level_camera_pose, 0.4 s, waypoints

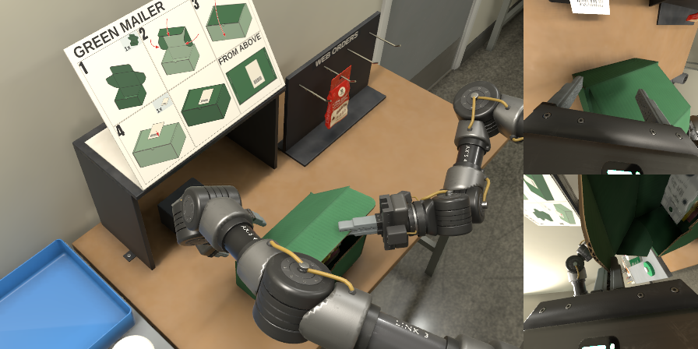R 163 945 658, -99 16 -4, 17 98 -15, 2. L -44 1026 692, 38 83 41, 76 -53 37, 95. Base. Camera 1190, 0 76 64, 100 0 0
R541736414401516496517598485002 L489756423538583541576447537095 B500500500

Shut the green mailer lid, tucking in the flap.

R541741415400492497491599507000 L505765439548579537573440533095
